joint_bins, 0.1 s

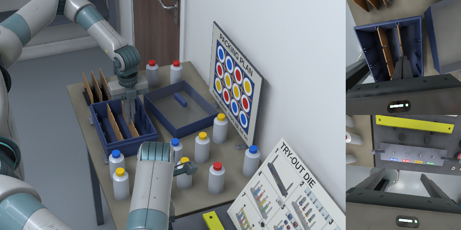R joints 113 66 -107 136 99 -86 69, 416 -315 216, 0 0 -100, 0 -100 0, 128. L joints 95 57 -113 121 -99 72 -21, 497 304 64, 1 0 -100, 100 5 1, 2. Torso joints 767. Base. Camera 210 -1056 1228, 24 73 -64, 95 -30 1

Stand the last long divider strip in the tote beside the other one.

128 128 128 128 128 128 128 255 128 128 128 128 128 128 128 38 128 128 128 128
